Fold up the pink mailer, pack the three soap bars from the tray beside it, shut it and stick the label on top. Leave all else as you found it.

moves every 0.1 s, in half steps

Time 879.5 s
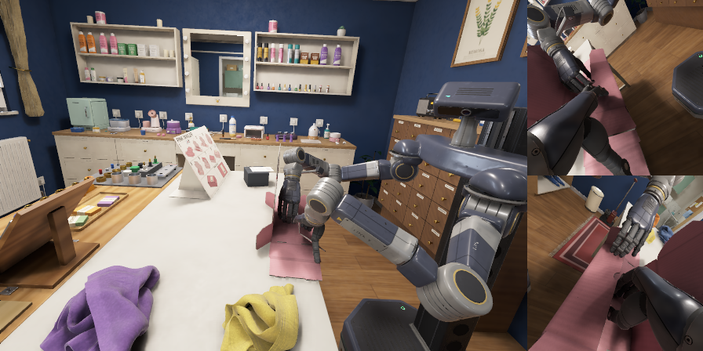C518 R534604456499600500486500401026t513529623i520569624m504571625r488573622l473575609e586584530 L542602407497600499497499400096t515537606i521371607m510365603r497363597l469375583e597584347

L482550504m495505506r486504506
Lm492508509r484507508
Lm491510510r483510511
Lm490513511r482511511
Lm489515511r482514513
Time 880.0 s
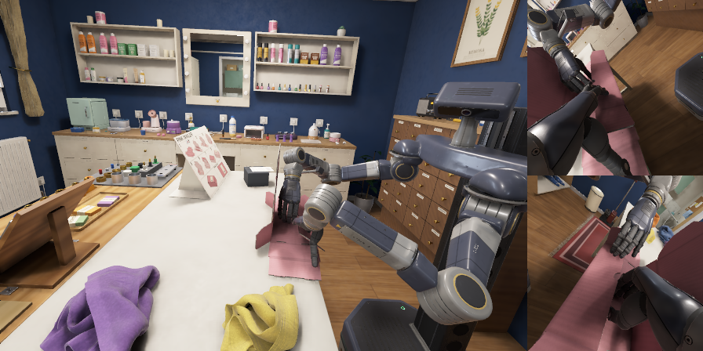C518 R534604456499600500486500401026t513528623i520569624m504571625r488573622l473575609e586584530 L542604407496600503496502400096t515537606i522371608m512363603r497361596l469375583e598585347

Lm488516511r481515513
Lm488517511r480517514
Lm487518511r480517513
L484546501m488519511r481519514
L482552498m488519511r481520514
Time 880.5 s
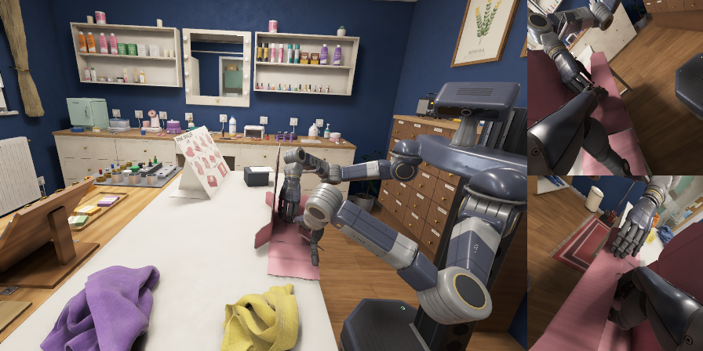C518 R534604457498600500486500401027t512528623i520569624m504571625r488573622l473575609e586584530 L542603408495600504494503400096t515537606i521371607m508365606r492363599l469375583e598586347

L478558496m487520511r482522514
L475562494m487521511r481523515
L477562494m487522511r481525515
Lm488523511r481527516
Lm488525511r482529516
